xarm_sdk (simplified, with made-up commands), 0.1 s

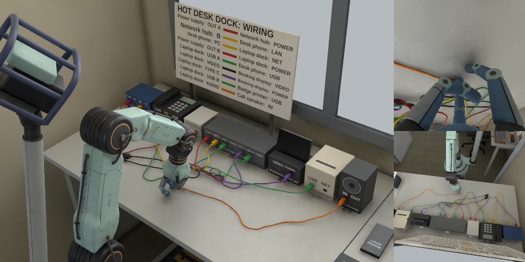R 370 83 14, -6 21 -98, -28 93 22, 30, tips 0 29 102, 18 10 146, -18 10 147. Base. Camera -504 -883 1179, 59 56 -58, 65 -76 -7
arm.set_servo_cartesian([370.1, 82.9, 14.3, 167.3, 0.2, -163.5])
arm.set_gripper_position(181)
arm.move_thumb(0.0, 28.6, 102.1)
arm.move_index(17.7, 10.1, 146.4)
arm.move_middle(-17.7, 10.2, 146.6)
base.move(0.0, 0.0, 0.0)

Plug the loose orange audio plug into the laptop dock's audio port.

arm.set_servo_cartesian([369.7, 84.9, 18.8, 167.3, 0.2, -163.5])
arm.set_gripper_position(184)
arm.move_thumb(0.0, 28.8, 102.7)
arm.move_index(18.4, 10.2, 146.0)
arm.move_middle(-17.9, 10.4, 146.6)
